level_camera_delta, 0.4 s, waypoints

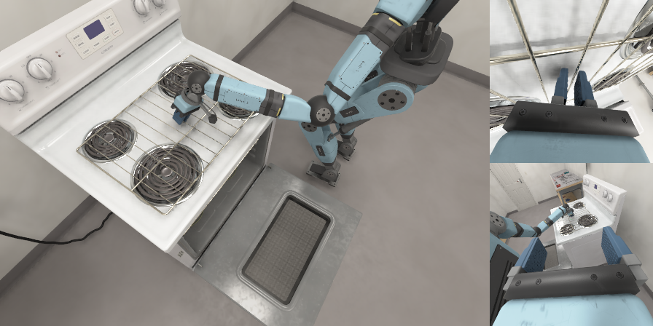R 366 266 1225, -72 13 -68, -68 4 73, 94. L -215 727 586, -50 85 -14, -50 -42 -75, 15. Camera 1354, 3 87 48, 100 -3 0

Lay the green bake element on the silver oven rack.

R500500500 L526449508499504499500
